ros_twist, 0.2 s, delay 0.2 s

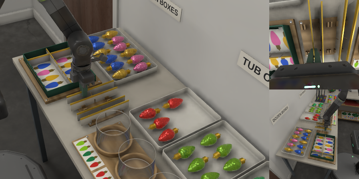R 457 -140 809, 0 0 -100, 0 -100 0, 2. Base. Camera 54 -1092 1722, 42 63 -66, 85 -53 4

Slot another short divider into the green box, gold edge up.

twist: {linear: {x: -0.025, y: 0.123, z: 0.101}, angular: {x: 0.00, y: 0.00, z: 0.00}}
gripper: {position: 0.000}
cmd_vel: {linear: {x: 0.000, y: 0.000}, angular: {z: 0.00}}
